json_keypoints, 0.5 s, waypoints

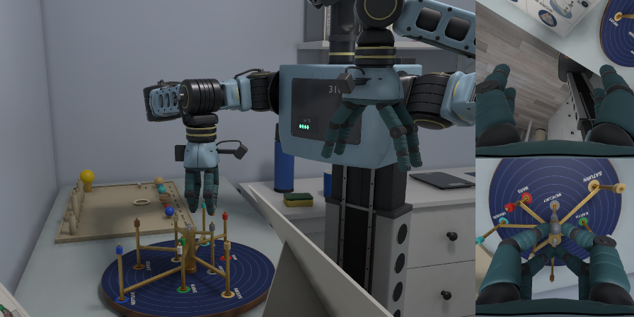R 435 -66 163, 0 0 -100, 77 64 -1, 10, tips 19 -11 130, 19 14 131, -19 6 130, -19 -5 130. L 371 263 307, 0 0 -100, 0 -100 0, 112, tips 19 66 131, 19 -66 131, -19 -66 131, -19 66 131. Base. Camera 1007 615 448, -69 -70 -21, -71 70 0
{"right": {"points": [435.1, -66.0, 283.4, 423.3, -75.9, 163.5, 446.2, -57.0, 163.3], "thumb": [19.0, -11.4, 130.5], "index": [18.6, 14.5, 130.5], "middle": [-18.6, 6.1, 130.4], "ring": [-18.6, -4.9, 130.2]}, "left": {"points": [371.6, 263.1, 426.6, 371.3, 197.3, 306.6, 371.3, 329.0, 306.6], "thumb": [18.6, 66.1, 131.0], "index": [18.6, -66.1, 131.1], "middle": [-18.6, -66.1, 131.1], "ring": [-18.6, 66.1, 131.0]}, "base": [0.0, 0.0, 0.000]}

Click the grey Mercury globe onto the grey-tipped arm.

{"right": {"points": [434.3, -69.2, 273.4, 427.1, -75.7, 153.4, 442.4, -62.8, 153.4], "thumb": [19.0, -2.0, 126.5], "index": [18.6, -2.5, 123.5], "middle": [-18.6, -8.1, 123.3], "ring": [-18.6, 8.9, 123.1]}, "left": {"points": [371.5, 262.5, 426.9, 371.4, 196.9, 306.8, 371.4, 328.6, 307.1]}, "base": [0.5, -0.5, 0.000]}
